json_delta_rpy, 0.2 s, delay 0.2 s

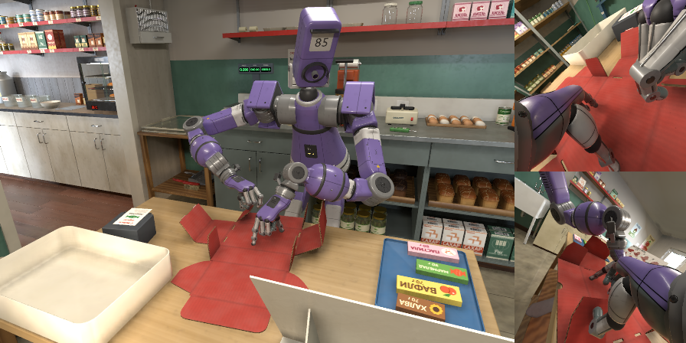R 416 -106 48, 16 37 -91, 37 84 40, 30, tips 15 16 107, 16 78 108, 6 43 74, -10 40 66. L 507 -18 12, 1 -1 -100, -89 46 -1, 74, tips 15 15 122, 16 -105 124, 6 -43 74, -10 -40 66. Base. Camera 1382 333 580, -86 -37 -34, -39 92 -3

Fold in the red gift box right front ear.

{"right": {"position": {"x": 0.3, "y": 5.6, "z": -8.9}, "rotation": {"roll": 1.8, "pitch": -0.8, "yaw": -2.8}}, "left": {"grip": 0.61, "index": {"index_x": -1.0, "index_y": 0.0, "index_z": 0.0}}}
